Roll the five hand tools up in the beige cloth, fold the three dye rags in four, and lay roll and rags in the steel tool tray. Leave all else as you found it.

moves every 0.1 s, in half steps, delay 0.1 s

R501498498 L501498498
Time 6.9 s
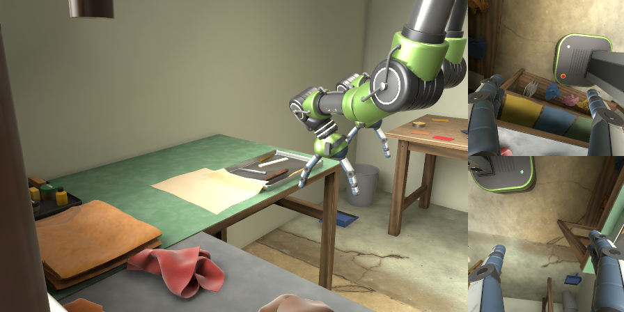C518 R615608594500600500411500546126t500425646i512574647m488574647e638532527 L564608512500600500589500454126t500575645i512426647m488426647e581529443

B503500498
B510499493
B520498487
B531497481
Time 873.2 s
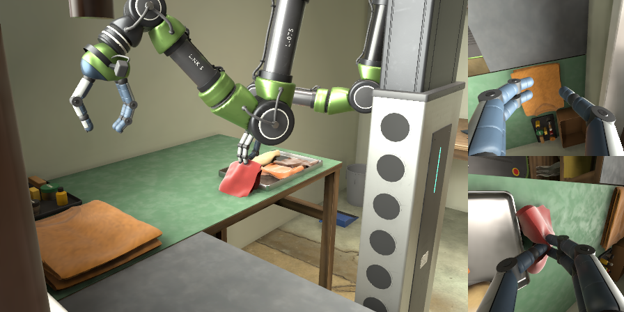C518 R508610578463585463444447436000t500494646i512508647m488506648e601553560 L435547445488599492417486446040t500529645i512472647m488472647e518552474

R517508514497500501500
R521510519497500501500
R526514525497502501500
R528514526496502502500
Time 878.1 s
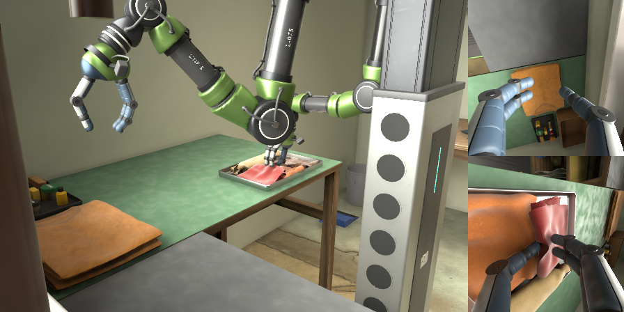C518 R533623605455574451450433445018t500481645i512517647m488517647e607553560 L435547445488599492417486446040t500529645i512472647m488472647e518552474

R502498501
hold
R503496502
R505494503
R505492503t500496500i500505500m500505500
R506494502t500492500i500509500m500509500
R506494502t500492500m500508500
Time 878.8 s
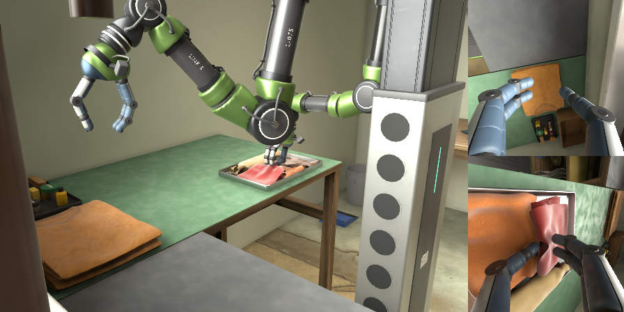C518 R534622605455574451450433445020t500481645i512518646m488518647e607553560 L435547445488599492417486446040t500529645i512472647m488472647e518552474

R506494502
R505494503
R505494503
R505494503
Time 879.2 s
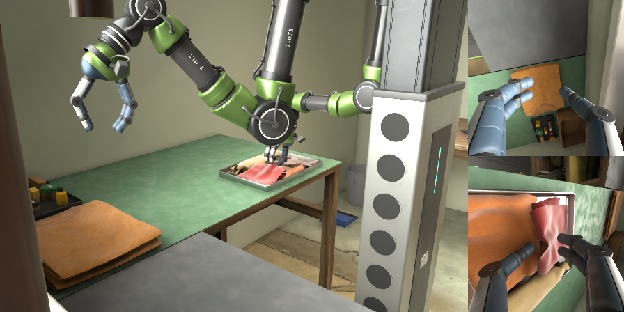C518 R534622605455574451450433445035t500473645i512526647m488526647e607553560 L435547445488599492417486446040t500529645i512472647m488472647e518552474

R505494503
R505494503
R505496503
hold
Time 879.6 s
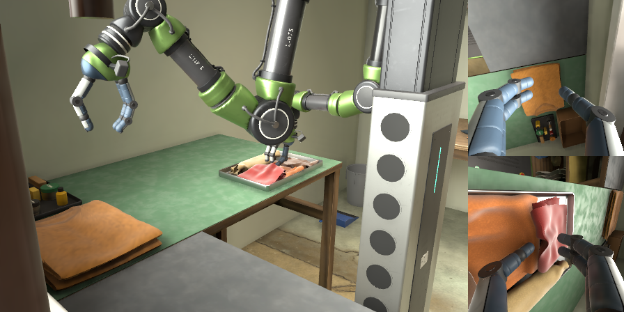C518 R535621606455574451450433445036t500473645i512526647m488526647e607553560 L435547445488599492417486446040t500529645i512472647m488472647e518552474

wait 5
R501500498
hold
hold
R506494502501498498500t500496500i500504500m500504500
R510488507502498497500
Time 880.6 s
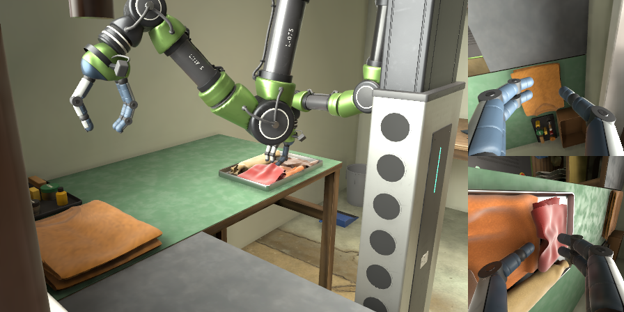C518 R535621606455574451450433445036t500473645i512526647m488526647e607553560 L435547445488599492417486446040t500529645i512472647m488472647e518552474

R517476514503500495500
R524466521507500493500t500496500i500504500m500504500
R527456524511500491500t500492500i500508500m500509500
R527452521512500489500i500508500m500508500
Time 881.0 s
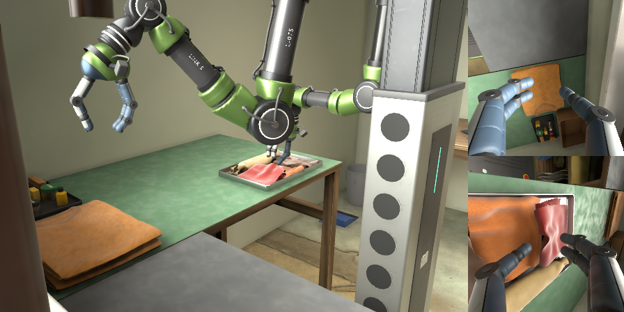C518 R538617609457577453448436443046t500468645i512531647m488531647e607553560 L435547445488599492417486446040t500529645i512472647m488472647e518552474

R524448514516500487500
R522446508520500485500
R520444502522500481500t500499500
R519444501522500481500
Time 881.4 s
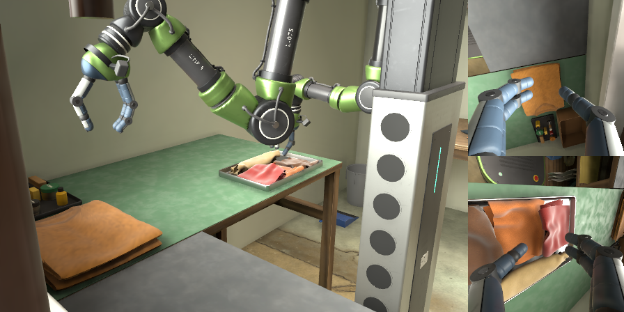C518 R542609611464584461444446437059t500462645i512538647m488538647e609553558 L435547445488599492417486446040t500529645i512472647m488472647e518552474

R517444500522500481500
R517444500524500483500
R517446500524502483500
R516448499521502483500
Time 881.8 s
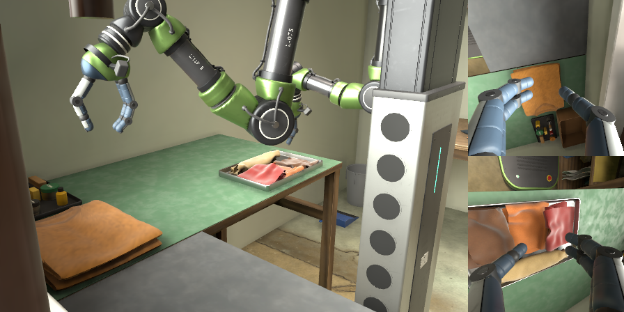C518 R544600612473592473439462431059t500461645i512538647m488538647e610553556 L435547445488599492417486446040t500529645i512472647m488472647e518552474

R513458499516500487500
R510470500511500491500
R507484500506500495500
hold
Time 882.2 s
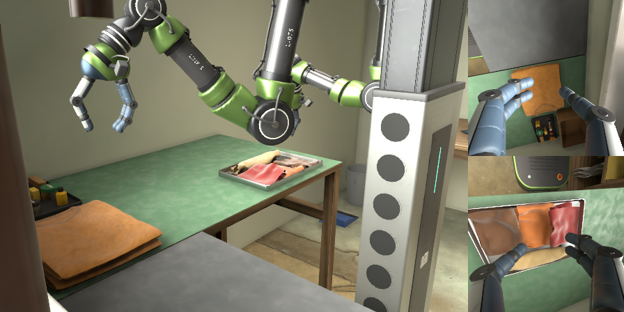C518 R546593612480596482436473428059t500461645i512538647m488538647e611553556 L435547445488599492417486446040t500529645i512472647m488472647e518552474

hold
hold
R498502492
R494508481
R486518464496500502500
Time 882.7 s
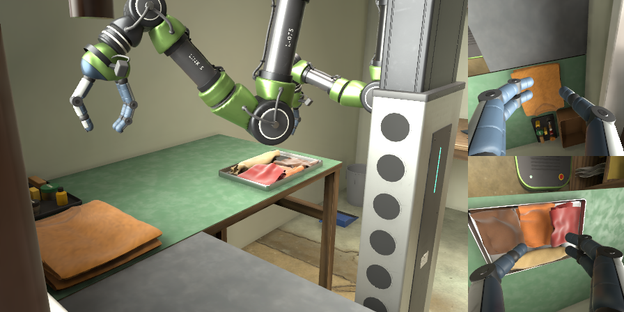C518 R547593612481597483435474428059t500461645i512538647m488538647e611553556 L435547445488599492417486446040t500529645i512472647m488472647e518552474

R477526448494500501500
R473532437493498503500
R468534430492498502500
R468536427491498503500
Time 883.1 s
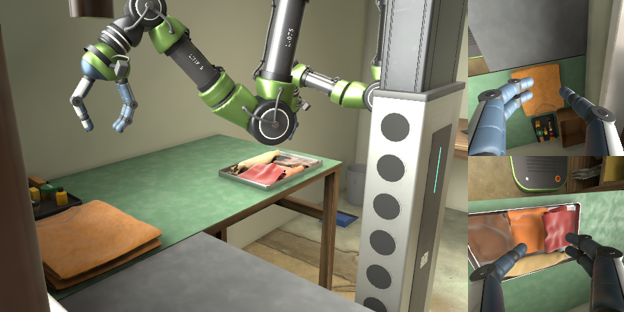C518 R543596605480596481436472429059t500461645i512538647m488538647e613553555 L435547445488599492417486446040t500529645i512472647m488472647e518552474

R468536427491500503500
R468536427491500503500
R468538427
R468538427492500502500
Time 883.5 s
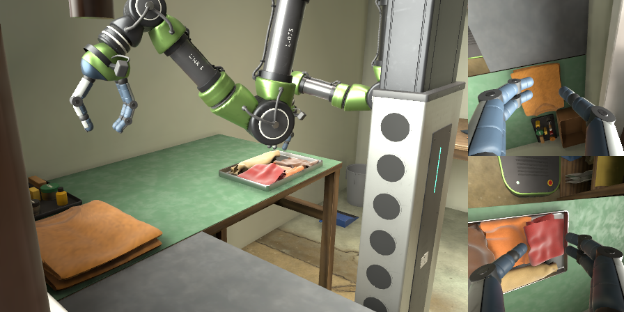C518 R537603593479595476436468430059t500461645i512538647m488538647e614553555 L435547445488599492417486446040t500529645i512472647m488472647e518552474

R468538430491500503500
R470542434
R473548440493500503500
R480558452
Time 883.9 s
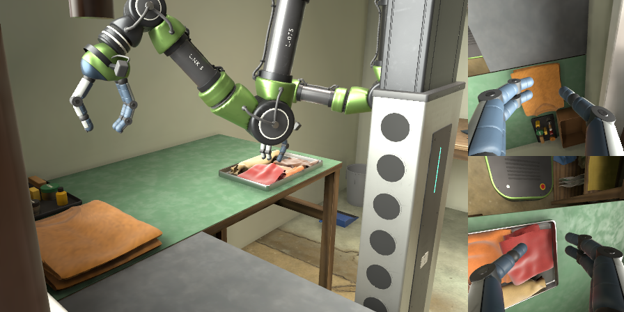C518 R531609581478594472437465431059t500461645i512538647m488538647e614553556 L435547445488599492417486446040t500529645i512472647m488472647e518552474

R485562465
R491556477
R496542485
R498524492
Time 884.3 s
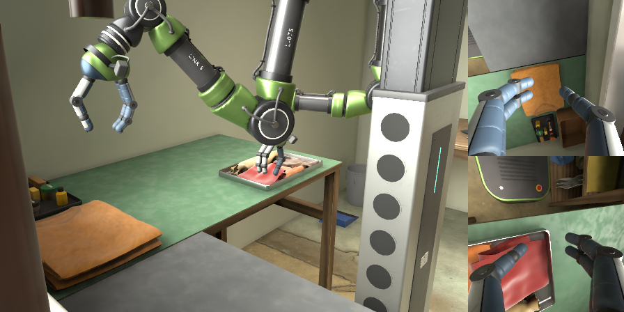C518 R528619574478593470437463432059t500461645i512538647m488538647e612553557 L435547445488599492417486446040t500529645i512472647m488472647e518552474

hold
hold
hold
hold
R502502501
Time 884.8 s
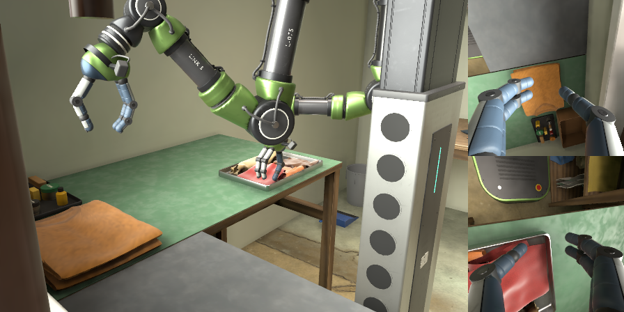C518 R527622573478593470437463432059t500461645i512538647m488538647e612553557 L435547445488599492417486446040t500529645i512472647m488472647e518552474

R502504501
R502506501499498502500
R504506501
R504506501
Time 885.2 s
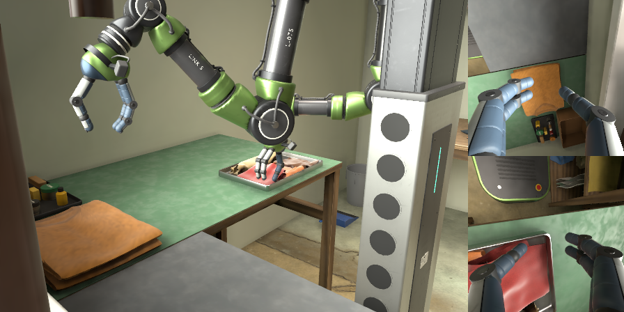C518 R527623573478593470437463432059t500461645i512538647m488538647e612553557 L435547445488599492417486446040t500529645i512472647m488472647e518552474

R504508501
R502508501
R502508501
R502506501
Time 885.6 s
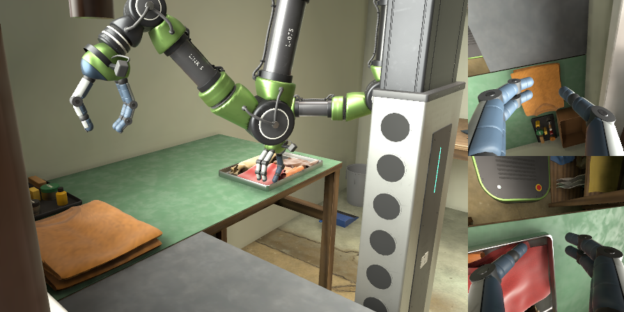C518 R528624573478593470438462432059t500461645i512538647m488538647e612553557 L435547445488599492417486446040t500529645i512472647m488472647e518552474

R503506499
R503506499
R503508499
R503508499
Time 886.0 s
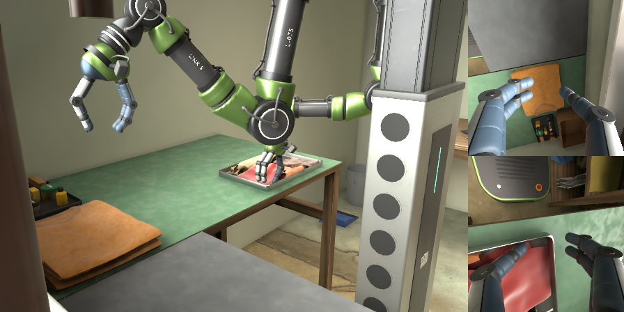C518 R528626573478593470438462431059t500461645i512538647m488538647e612553557 L435547445488599492417486446040t500529645i512472647m488472647e518552474

R502508501
R500506500
R503506499
R503498499
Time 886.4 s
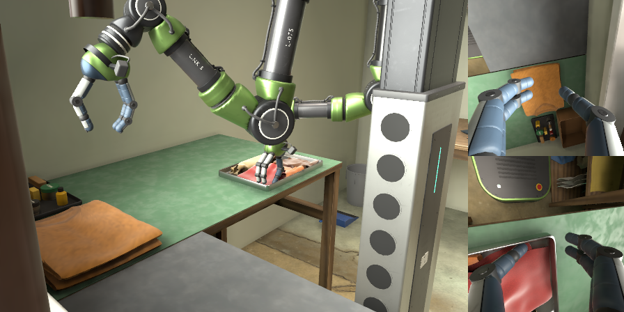C518 R527627573478593470438462431059t500462645i512538647m488538647e611553557 L435547445488599492417486446040t500529645i512472647m488472647e518552474

R503498499
Rt500498501
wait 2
Rt500498500
hold
R501500498
R499500497
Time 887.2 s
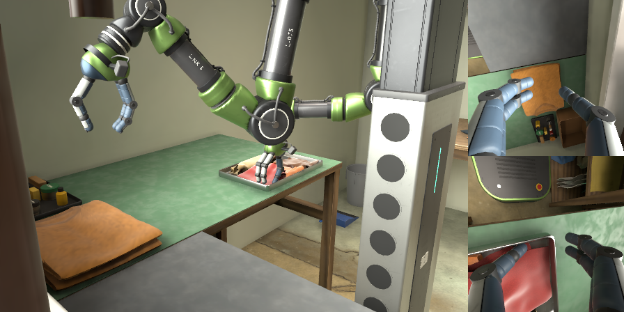C518 R527626573478593470438462431059t500461646i512538647m488538647e611553557 L435547445488599492417486446040t500529645i512472647m488472647e518552474

R498500496t500498500
R497500493
R496500492
R494500491
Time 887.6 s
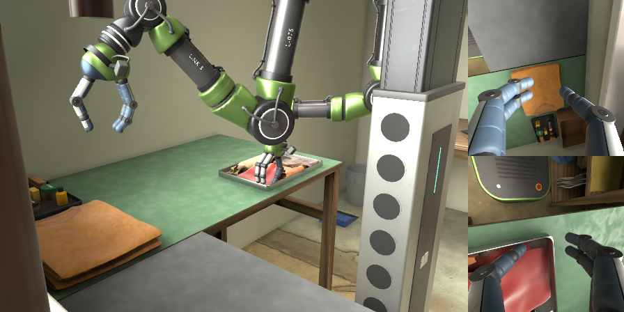C518 R527626573478593470438463431061t500460645i512538647m488538647e611553557 L435547445488599492417486446040t500529645i512472647m488472647e518552474

R494500491
R494500491
R493500493t500500501
R493500493t500501500
